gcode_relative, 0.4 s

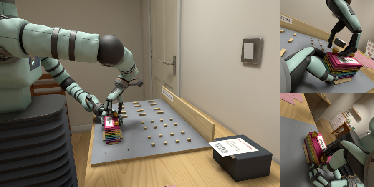R 381 -83 95, -1 1 -100, -90 -43 0, 30, tips 12 18 105, 20 60 106, 5 61 106. L 363 -72 45, -11 -93 -34, -99 11 1, 58, tips 13 -4 104, 18 -74 105, 3 -74 105. Base. Camera 271 -861 392, 27 93 -27, 96 -29 -4

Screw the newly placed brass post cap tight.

T1 G91 G1 X-0.6 Y-0.2 Z-0.3 A-0.2 B0.3 C46.4 S30.5
T2 G91 G1 X-0.1 Y0.4 Z0.1 A0.0 B0.0 C0.0 S57.1
